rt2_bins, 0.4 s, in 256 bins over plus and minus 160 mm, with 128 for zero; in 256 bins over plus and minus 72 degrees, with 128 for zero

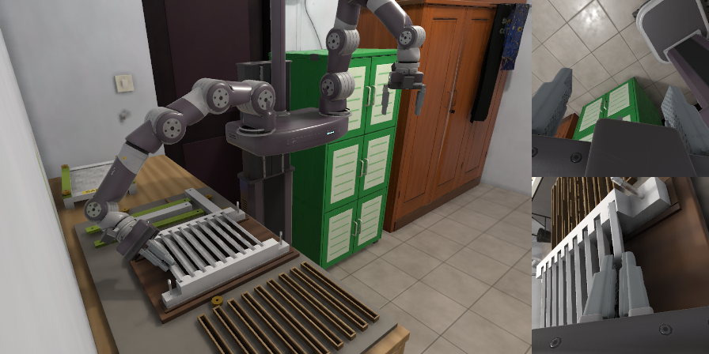R 258 -600 75, 74 44 -52, 0 -77 -64, 7. L 326 209 354, 0 0 -100, -71 -70 0, 94. Base. Camera 948 -782 592, -75 53 -39, 58 81 -2

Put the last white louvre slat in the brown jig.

0 128 132 124 128 128 128 255 128 128 128 128 128 128 0 128 128 128
